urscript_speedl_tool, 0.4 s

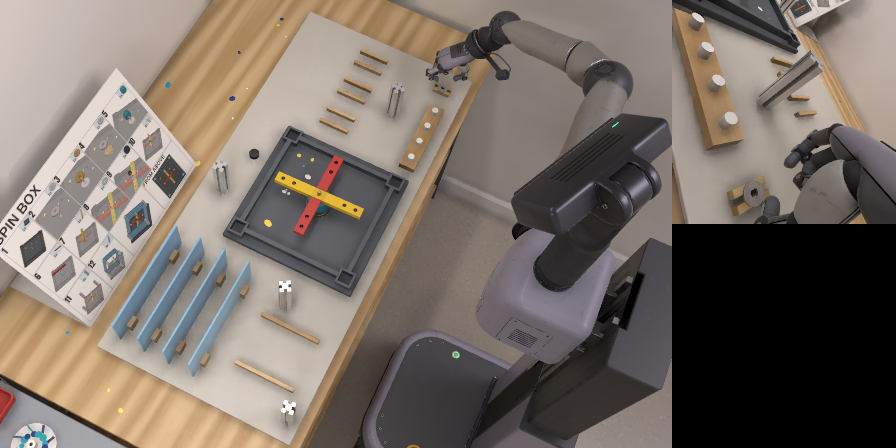R 345 1551 1070, 0 100 -1, -100 0 -3, 19, tips 13 17 90, 14 62 92, 5 36 62, -8 34 56. Base. Camera 1608, 6 91 41, 100 -6 0

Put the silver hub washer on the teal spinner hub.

speedl(in_tool([-0.001, 0.001, 0.006, 0.01, -0.01, -0.01]), a=5)
rq_move(193)
set_thumb([0.000, 0.000, 0.000])
set_index([0.000, 0.000, 0.000])
set_middle([0.000, 0.000, 0.000])
set_ring([0.000, 0.000, 0.000])
set_base([0.000, 0.000, 0.000])
